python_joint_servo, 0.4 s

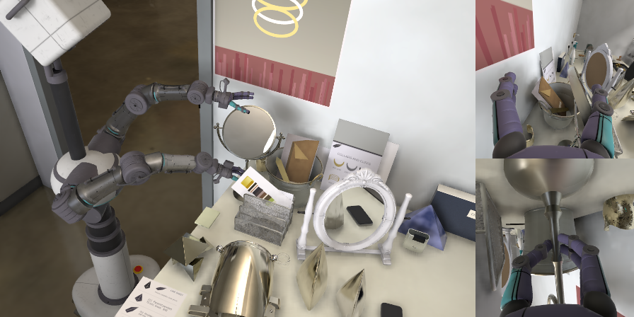R joints 125 -19 22 52 114 19 155, 553 48 79, 86 20 -46, -23 97 0, 5, tips 0 -7 96, 8 9 97, -8 9 97. L joints 150 -3 7 49 -10 -15 98, 545 128 337, 99 -9 -8, -9 -100 0, 83, tips 0 50 96, 8 -49 97, -8 -49 97. Torso joints 213. Camera 609 -1022 1048, -6 77 -64, 99 11 4
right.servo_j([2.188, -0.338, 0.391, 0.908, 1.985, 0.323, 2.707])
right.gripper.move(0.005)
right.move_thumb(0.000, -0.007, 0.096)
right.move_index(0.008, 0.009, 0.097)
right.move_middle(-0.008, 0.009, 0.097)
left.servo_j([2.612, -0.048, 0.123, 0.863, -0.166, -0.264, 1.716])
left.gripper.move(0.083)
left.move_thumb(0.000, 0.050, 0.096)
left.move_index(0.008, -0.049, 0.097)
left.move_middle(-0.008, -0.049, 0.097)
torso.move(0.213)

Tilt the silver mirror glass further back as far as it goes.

right.servo_j([2.186, -0.338, 0.391, 0.907, 1.985, 0.323, 2.706])
right.gripper.move(0.000)
right.move_thumb(0.000, 0.003, 0.092)
right.move_index(0.008, 0.002, 0.094)
right.move_middle(-0.008, 0.002, 0.094)
left.servo_j([2.628, -0.010, 0.133, 0.938, -0.174, -0.208, 1.689])
